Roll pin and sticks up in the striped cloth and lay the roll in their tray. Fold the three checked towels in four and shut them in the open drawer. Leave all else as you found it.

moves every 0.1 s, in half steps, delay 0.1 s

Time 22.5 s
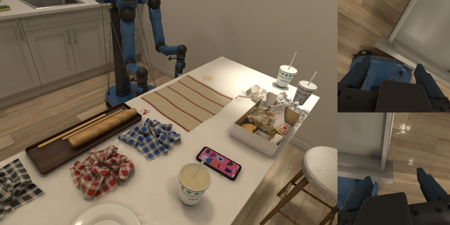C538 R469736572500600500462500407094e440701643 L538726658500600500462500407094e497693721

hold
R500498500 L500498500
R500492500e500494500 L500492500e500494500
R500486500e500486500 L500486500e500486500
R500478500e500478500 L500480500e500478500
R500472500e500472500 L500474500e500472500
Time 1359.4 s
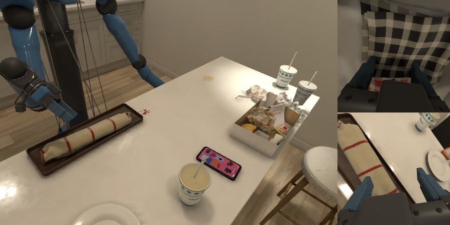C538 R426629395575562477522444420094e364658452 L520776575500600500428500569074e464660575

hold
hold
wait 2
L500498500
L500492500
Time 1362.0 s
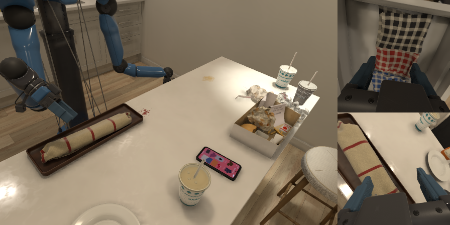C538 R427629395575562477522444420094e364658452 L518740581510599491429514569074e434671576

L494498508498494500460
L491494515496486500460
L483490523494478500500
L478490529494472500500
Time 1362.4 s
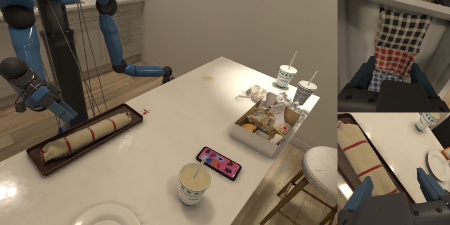C538 R427629395575562477522444420094e364658452 L516739584511599489422515561063e431671576

L476492531494468502460
L478492531494468502460
L476492531494468502465
L476494529494468502500
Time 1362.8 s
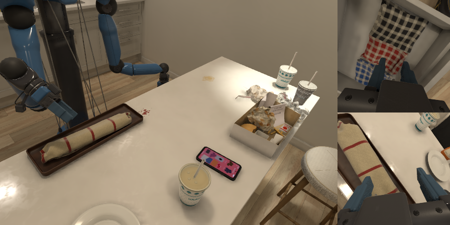C538 R426629395575562477521444420094e364658452 L510737591512598487409516539026e427671576

L476496529494468500500
L474496529492468500500
L474496529492468502500
L471498528494470502500
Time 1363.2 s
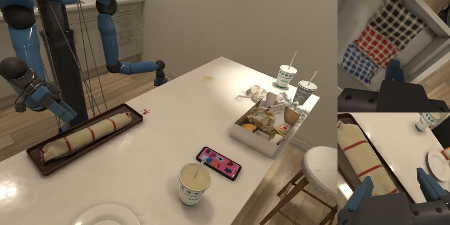C538 R426629395575562477521444420094e364658452 L505736597515598484403517515000e422672575

L471500528494470502500
L471500528492468502500
L469500528490468503500
L469502528490470503500
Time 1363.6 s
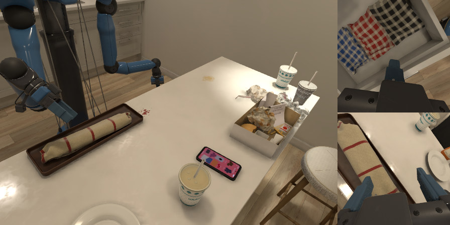C538 R426629395575562477522444420094e364658452 L498736603517597482402516490000e419672574

L467504528490470503500
L465504528490470503500
L467506526490470505500
L469508526490470505500
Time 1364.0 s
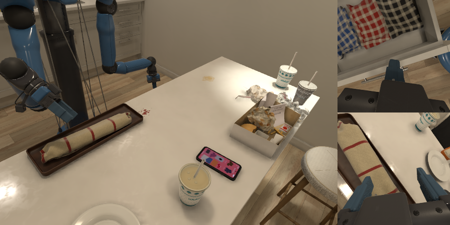C538 R426629395575562477522444420094e364658452 L492737609520596479406513469000e417672572

L469508524490470503500
L469510524490470503500
L473512521490470503500
L475514519490470503500
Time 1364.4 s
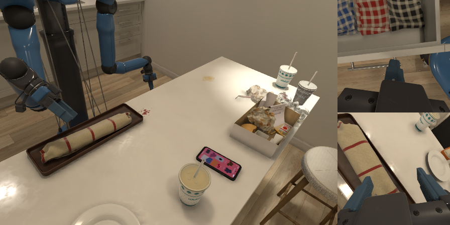C538 R426629395575562477522444420094e364658452 L485739614523594477415508447000e417672571

L477526515490472503500
L481538513492476502500
L487546511492482502500
L492548506494486502500
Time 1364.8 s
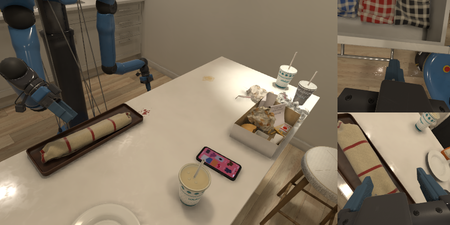C538 R426629395575562477522444420094e364658452 L480747617526593474428501430000e418672571

L500542500496492500500
L506536494498498498500
L508526492
L508516492
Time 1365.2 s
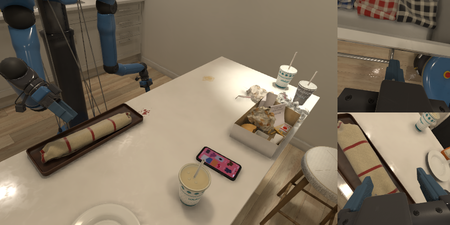C538 R426629395575562477522444420094e364658452 L481755617528592473431499428000e419672573

L506506496
hold
L500500500
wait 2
L504496496498500498500
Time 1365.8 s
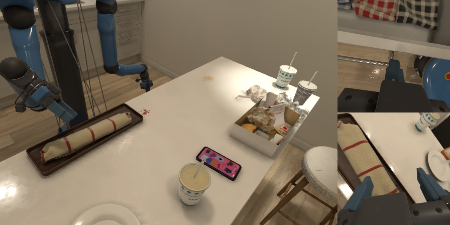C538 R426629395575562477522444420094e364658452 L482756616528592473431500428000e419672574

L506494492
L507496490
L509500489498498498500
L511500489
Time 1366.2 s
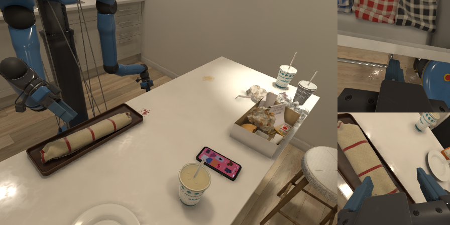C538 R426629395575562477521444420094e364658452 L483756614529592472431500428000e419672573

L511500489498498498500
L511500489498498496500
L513500487
L515500483496500496500
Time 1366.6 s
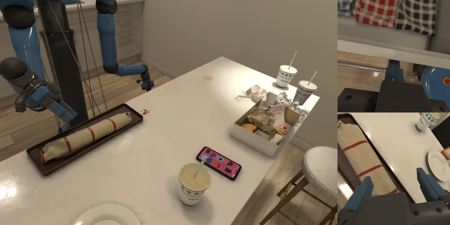C538 R426629395575562477522444420094e364658452 L485756612531591471432500427000e419672573

L517500481496498496500
L519500481496498496500
L519500479496498494500
L521502477494498494500
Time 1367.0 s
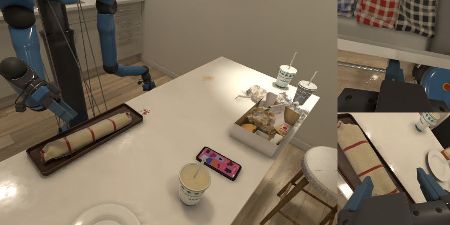C538 R426629395575562477522444420094e364658452 L489756608534589469433500426000e419672573

L523502477494496494500
L525502475494496492500
L527502473494496492500
L528502470491496490500
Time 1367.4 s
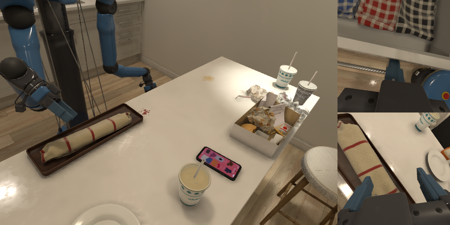C538 R426629395575562477521444420094e364658452 L494756604538586467435500424000e419672573

L530500470491496490500
L530500470491494490500
L530500468491494488500
L532500468491494488500
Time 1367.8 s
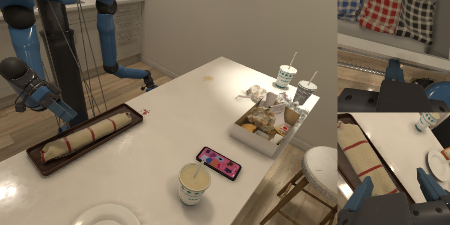C538 R426629395575562477521444420094e364658452 L501756597546581463438500421000e419672574

L532500466491494490500
L532500466493496490500
L532500468493496490500
L534500468491494490500
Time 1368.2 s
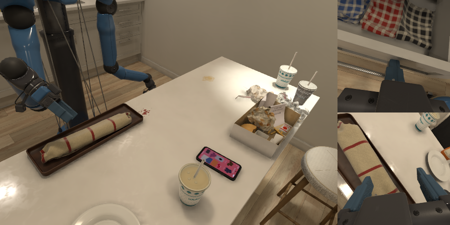C538 R426629395575562477521444420094e364658452 L508757590554575461441500419000e420672574

L534500468491494490500
L532500468493496490500
L532500468495496490500
L532500468493494490500
